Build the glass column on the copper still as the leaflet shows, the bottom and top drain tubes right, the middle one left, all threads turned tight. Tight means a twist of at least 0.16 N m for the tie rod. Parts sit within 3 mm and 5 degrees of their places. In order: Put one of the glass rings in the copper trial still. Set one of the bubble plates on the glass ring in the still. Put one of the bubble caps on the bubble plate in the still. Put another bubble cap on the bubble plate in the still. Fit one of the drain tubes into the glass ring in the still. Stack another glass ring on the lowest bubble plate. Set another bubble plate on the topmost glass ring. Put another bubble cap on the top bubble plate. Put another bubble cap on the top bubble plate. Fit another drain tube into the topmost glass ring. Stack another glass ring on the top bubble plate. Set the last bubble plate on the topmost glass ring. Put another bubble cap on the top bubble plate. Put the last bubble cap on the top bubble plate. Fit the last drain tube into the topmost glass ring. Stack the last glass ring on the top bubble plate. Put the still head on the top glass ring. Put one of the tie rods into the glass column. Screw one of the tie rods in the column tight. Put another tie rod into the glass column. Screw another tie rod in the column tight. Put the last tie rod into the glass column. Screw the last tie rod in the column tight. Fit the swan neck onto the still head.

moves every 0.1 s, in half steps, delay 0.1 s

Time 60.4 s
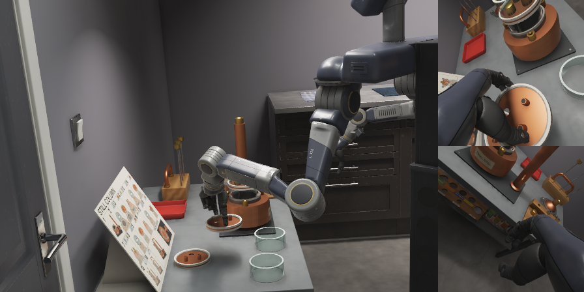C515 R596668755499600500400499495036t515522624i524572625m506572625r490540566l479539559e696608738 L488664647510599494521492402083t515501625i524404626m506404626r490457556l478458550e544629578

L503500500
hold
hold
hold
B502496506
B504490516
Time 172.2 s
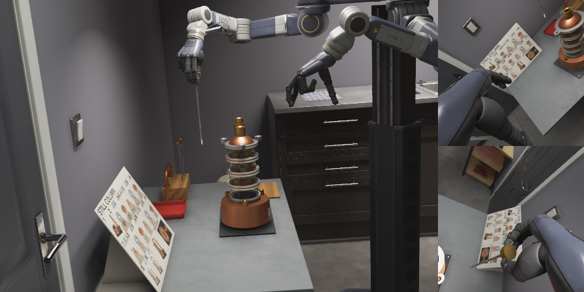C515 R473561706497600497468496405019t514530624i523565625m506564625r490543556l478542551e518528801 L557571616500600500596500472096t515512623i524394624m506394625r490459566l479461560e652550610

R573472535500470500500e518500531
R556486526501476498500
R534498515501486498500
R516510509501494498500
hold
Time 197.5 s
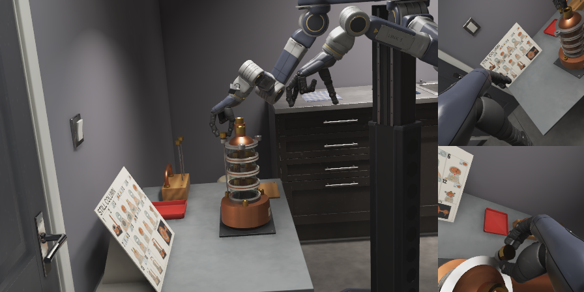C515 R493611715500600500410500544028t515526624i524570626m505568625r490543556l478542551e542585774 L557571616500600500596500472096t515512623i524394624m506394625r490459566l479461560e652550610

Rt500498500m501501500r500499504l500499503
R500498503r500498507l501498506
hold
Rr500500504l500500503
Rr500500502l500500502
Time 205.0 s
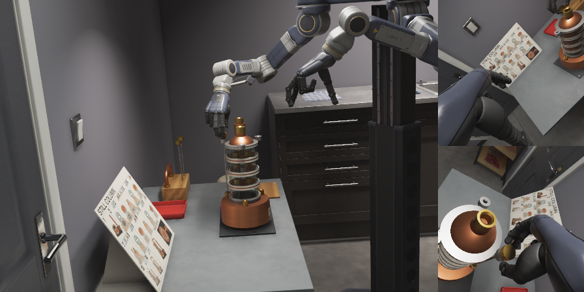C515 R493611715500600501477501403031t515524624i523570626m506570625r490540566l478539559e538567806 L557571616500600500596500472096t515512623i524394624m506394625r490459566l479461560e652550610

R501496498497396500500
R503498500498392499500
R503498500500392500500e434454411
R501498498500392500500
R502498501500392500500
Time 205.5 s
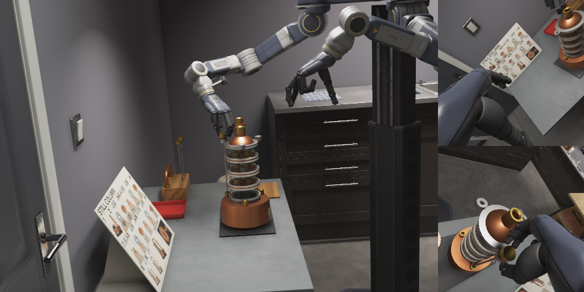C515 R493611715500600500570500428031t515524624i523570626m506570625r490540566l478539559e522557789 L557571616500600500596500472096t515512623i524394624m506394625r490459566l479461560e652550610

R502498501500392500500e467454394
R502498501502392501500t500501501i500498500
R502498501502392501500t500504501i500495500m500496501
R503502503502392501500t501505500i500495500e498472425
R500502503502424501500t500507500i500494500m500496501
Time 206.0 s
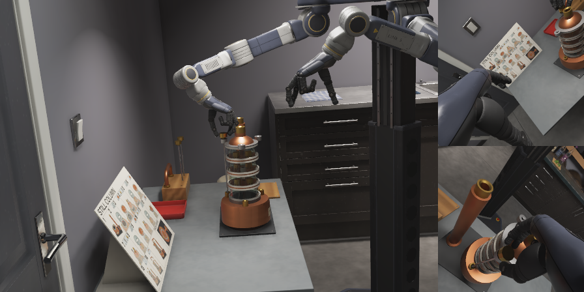C515 R493611715501600500597499524029t515525625i523568626m506569625r490540566l478539559e514547763 L557571616500600500596500472096t515512623i524394624m506394625r490459566l479461560e652550610

R500500503502470501500t500503499i500497499m500497499
R500502506t501515496i499492498m500493497r500500499l501500499
Rt503527490i498486495m500488495r500500497l501500497
R499502504500532500500t503527490
R502502504500578500500m500490496r500500497
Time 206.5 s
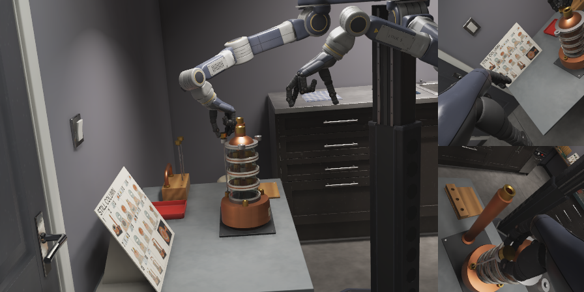C515 R493611715500600500584500555021t515529624i524565625m506564625r490540565l479539558e514544757 L557571616500600500596500472096t515512623i524394624m506394625r490459566l479461560e652550610

R502502507499602502500t504527489i498485495m499488495r500500497l501500498e503524565
R502502507499608502500t504530487i498484494m499487494l501501498
R503502505500610500500t505529488r500500497l500501498e518536594
R503500505500610500500i497485495m500488495l500500498
R503500505500608500500i497486495r500501497l500500498
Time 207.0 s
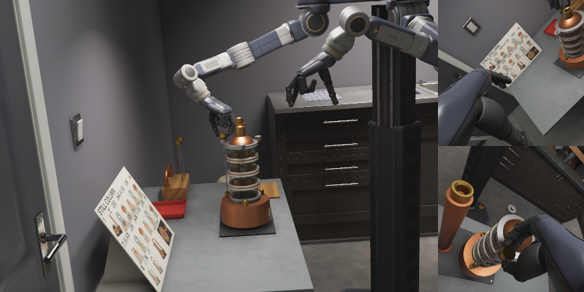C515 R493611715500600500598500478019t513530624i525564625m506564625r490540561l479540555e516552776 L557571616500600500596500472096t515512623i524394624m506394625r490459566l479461560e652550610

R503502505500608500500t507528489l500501498e554544595
R505502504499610502500t507527490i497486495m500489495r500501498
R505502504499610502500t507526490r500501498l500501499e566538577
R506502502500604500500l500501499e566544552
R506502502500598500500t506527489i498485495m500488495r499501499e565554528
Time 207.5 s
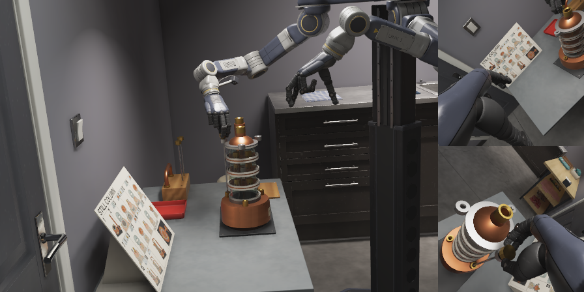C515 R493611715500600501520501402020t514530624i524565625m506565624r490541557l478541552e531563801 L557571616500600500596500472096t515512623i524394624m506394625r490459566l479461560e652550610

R506502502500596500500t507528489i498484495m500487495r499502499
R504502501500594500500
R506500500502596501500
R506500500502602501500
R504500498502606501500
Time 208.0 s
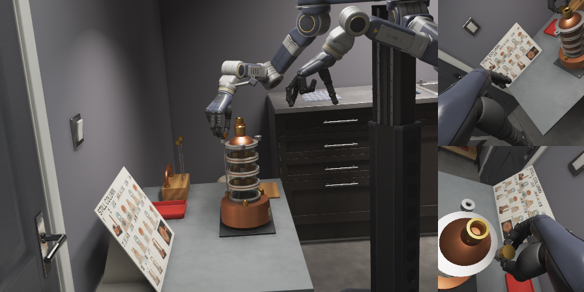C515 R493611715501600500433501425020t515530624i524565625m506565625r490543556l478542551e545577803 L557571616500600500596500472096t515512623i524394624m506394625r490459566l479461560e652550610

R504500498502608501500
R504500498502608501500
R501500498502608501500t505527490m499489496e465504408
R501500498502598501500t503519494i498489497m499492497
R501500498502560501500t501506498i499497499m500498499
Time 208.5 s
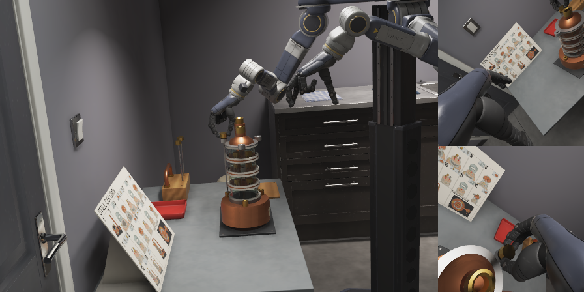C515 R493612715501600500400501508020t515530624i524565625m506564625r490543556l478542551e544586781 L557571616500600500596500472096t515512623i524394624m506394625r490459566l479461560e652550610

Rt500499500i500501500m501501500
Rt501498500i500503500m501502500
Rt501497500i500504500m500503500
Rt501497500i500504500m500504500
R502498501t501497500i500502500
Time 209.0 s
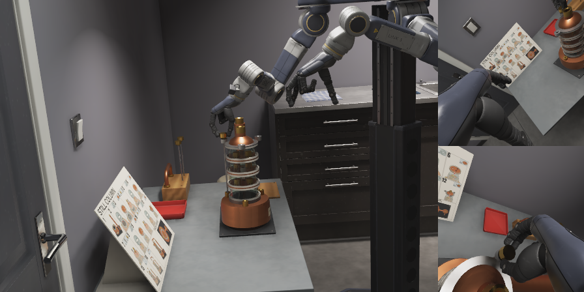C515 R493612715500600500410500544025t515527624i524567625m507566625r490543556l478542551e542585774 L557571616500600500596500472096t515512623i524394624m506394625r490459566l479461560e652550610

Rt500497500i500501500m500501500r500498502l500499502
Rr500499504
Rm500501500r500498507l501498506
Rl500499503
Rr500500504
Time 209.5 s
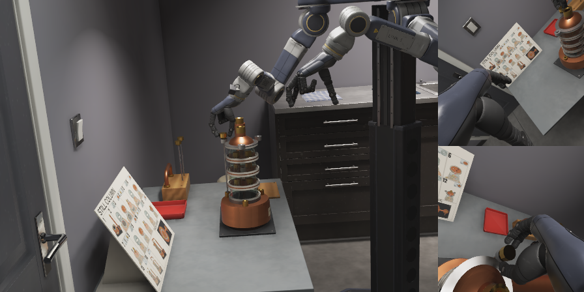C515 R493612715500600501410500543032t515523624i524570625m506570625r490541560l478541554e542585774 L557571616500600500596500472096t515512623i524394624m506394625r490459566l479461560e652550610

Rr500500502l501499503
R502500501499490502500r500500502
R502498501500454500500r500500502e512502542
R502496504498420499500r500500502l500500502
R502496507498406499500r500499501l500500501e530500583
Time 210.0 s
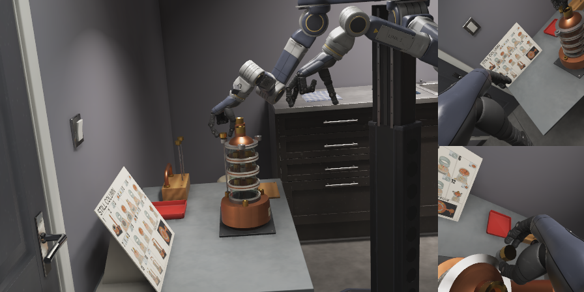C515 R493612714500600501404500528032t515523624i524570625m506571625r490541565l479539559e543585778 L557571615500600500596500472096t515512623i524394624m506394625r490459566l479461560e652550610

R503496505499402502500
R500496503499400502500e509476576
R499498502498400499500
R499500502498402499500
R500500503497402500500
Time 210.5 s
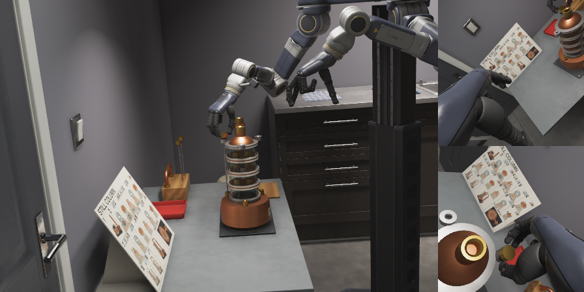C515 R493611715500600501415501447032t515523624i524570625m506571625r490540566l479539560e547581799 L557571616500600500596500472096t515512623i524394624m506394625r490459566l479461560e652550610

R500498503497402500500
R500496503498402499500
R499496502498402499500
R500496500498402499500
R501496498498402499500
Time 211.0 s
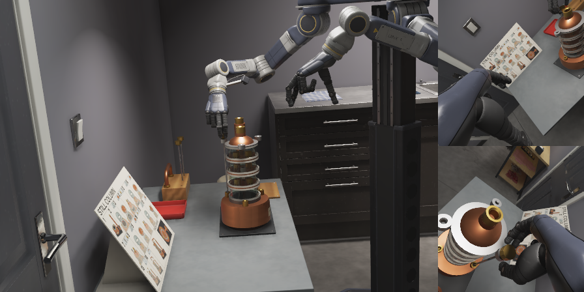C515 R493611716500600501502501400032t515523624i524570625m506571625r490540566l479539560e535567803 L557571616500600500596500472096t515512623i524394624m506394625r490459566l479461560e652550610

R501498498497402500500e436456430
R501498498499402502500
R502498501500402500500t500504500i500495500m500496500
R502500501500402500500t500510500m500490500
R503500500500412500500i500495500e470460412
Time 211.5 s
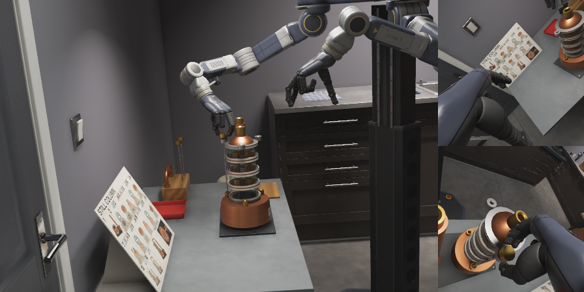C515 R493611715500600500582500443031t515524624i524569625m506570625r490540566l479539560e519556783 L557571616500600500596500472096t515512623i524394624m506394625r490459566l479461560e652550610

R503502503502448501500t500500501i500495500m500501500
R502502504t499498500i500497500
R500502506500498500500t500514496i499494498m500492497r500500499l500500499
Rt502528490i498489496m499485495r500500497l501500497
Rt502522493i498490496m499488496
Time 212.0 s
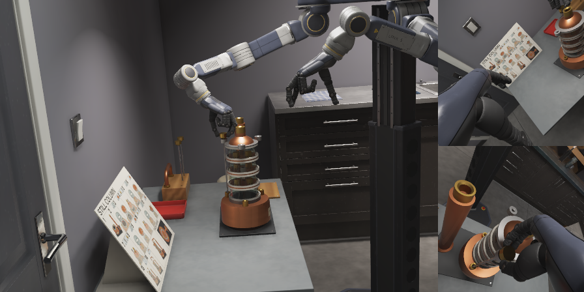C515 R493611715500600500598500482023t515528625i524564626m507566625r490540566l479539559e515551772 L557571616500600500596500472096t515512623i524394624m506394625r490459566l479461560e652550610

Rt502523493i498490497m499488496r500500497l501501497
Rt503524492i498489496m500487495r500500497l501500497
R502500501l500500498
R502502501500510500500r500500497l500500498
R503502503500544500500r500501497l500500498
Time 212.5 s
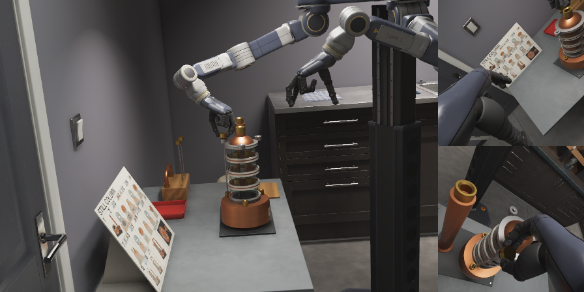C515 R493612715500600500598500482020t515529624i524563625m507565625r490540561l479539555e515551772 L557571616500600500596500472096t515512623i524394624m506394625r490459566l479461560e652550610

R503504503502578501500t503527490i498487496m499485494l500501498e525530573
R502504504500592500500t503530488i497486495m499484493r500501498l500501498
R502502504499596502500t504533485i497484494m499482492r500501498
R503502503500596500500l500501499e554542579
R503504503500596500500r500501499l500501499
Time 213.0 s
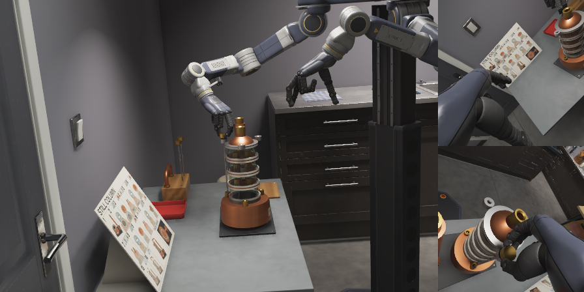C515 R493612715500600500565500424019t515530624i524563625m507565625r490541557l479540552e523560790 L557571616500600500596500472096t515512623i524394624m506394625r490459566l479461560e652550610

R503504503500596500500t505533486r500501499l500501499
R503502503500596500500e558532549
R503502503500596500500
R503504503500596500500
R503504503500596500500
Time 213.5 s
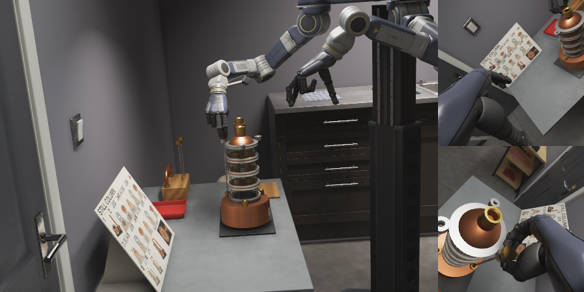C515 R493612715500600501489501401019t515530624i524563625m507565625r490542556l478542551e538569805 L557571616500600500596500472096t515512623i524394624m506394625r490459566l479461560e652550610

R503502503500590500500
R503502503500566500500
R503502503500544500500
R504502501500534500500
R504502501500532500500
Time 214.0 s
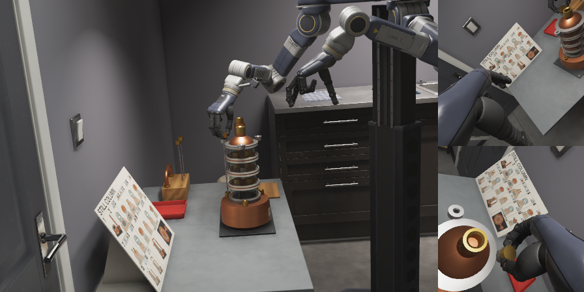C515 R493612715500600500421500438019t515530624i524563625m507565625r490542556l478542551e547579801 L557571616500600500596500472096t515512623i524394624m506394625r490459566l479461560e652550610

R504502501500532500500
R504502501501534498500t506532486i497485495m498481491r499501500e497510476
R503502503501534498500
R503502503500532500500
R503502503500532500500t510532486i497486495m498480491
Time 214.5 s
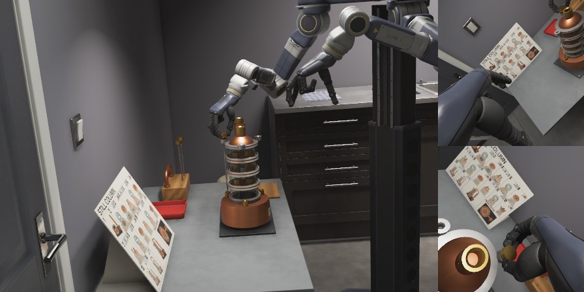C515 R493612714500600500406500465019t512530624i524562625m507566625r490543556l478542551e548583794 L557571616500600500596500472096t515512623i524394624m506394625r490459566l479461560e652550610

R503502503501534498500
R503502503501534498500
R503502503500534500500
R503502503500534500500e483500473
R502502501501534498500t514532486
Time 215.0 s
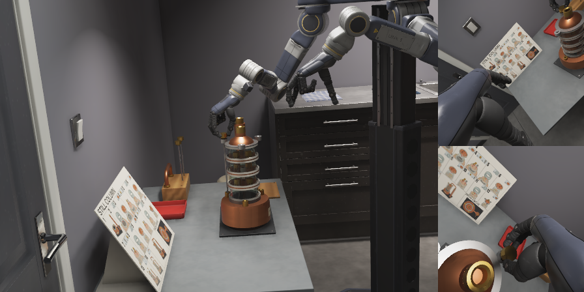C515 R493612714499600500400499494019t510530623i524562625m506566625r490543556l478542551e547585787 L557571616500600500596500472096t515512623i524394624m506394625r490459566l479461560e652550610

R502500501501532498500
R502500501500532500500
R502502501500534500500t516531486i497487495m499479490
R502500501500534500500
R503500503501534498500t513531487i497489496
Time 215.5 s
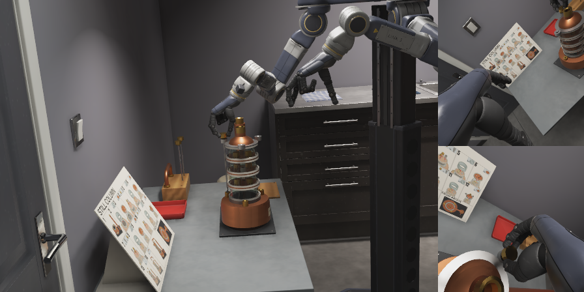C515 R493612714499600500403500524018t512531624i525560624m506566625r490543556l478542551e543585779 L557571616500600500596500472096t515512623i524394624m506394625r490459566l479461560e652550610

R506500505500530497500t499523491i497489496m499476489
R512500505498518499500t492512495i498490496m500482493
Rt493509496i499490496m502484494
Rt492499501i500496498m505493497r500500502l500499501
R516500500t489482506i500506501m501503500r500499504l501499503
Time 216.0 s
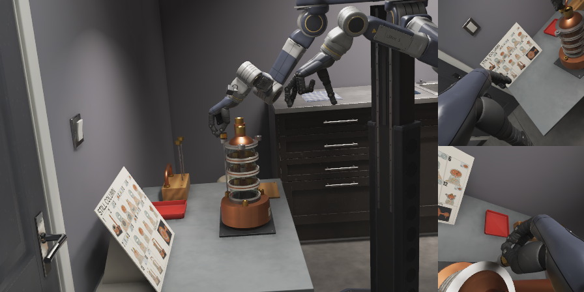C515 R491612714499600499410499544000t528552617i523558624m504560624r490543556l478542551e541585774 L556571616500600500596500472096t515512623i524394624m506394625r490459566l479461560e653550610

Rt488472508i500511502m501509501r500498505l501498507
Rt489468508i501510501m501510500r500499504l501499505
Rt487465508i501507501
Rt486475502m500503500r500500502l500500502
Rt495496500r500500502
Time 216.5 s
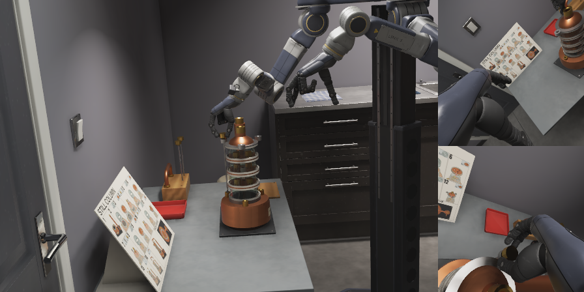C515 R493612713500600500410500544032t518524624i524570625m506571625r490541562l479540557e541585773 L557571615500600500596500472096t515512623i524394624m506394625r490459566l479461560e653550610

Rt499505500m500499500r500500502l500500502
R499500504t502508500r500500502
R501496508m500499500
Rt501502500
Rr500499501
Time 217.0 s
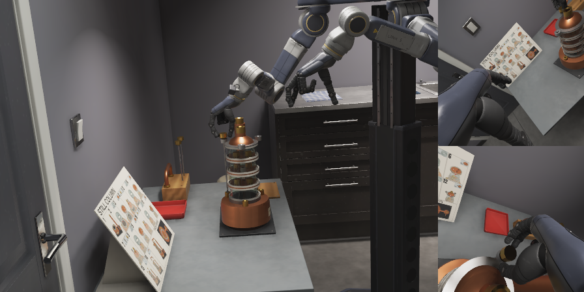C515 R493612714500600500410500544033t514523624i524571626m506571625r490541565l478540559e542585774 L557572616500600500596500472096t515512623i524394624m506394625r490459566l479461560e652550610

R502498504
hold
hold
R500498503
R500486503e487490500
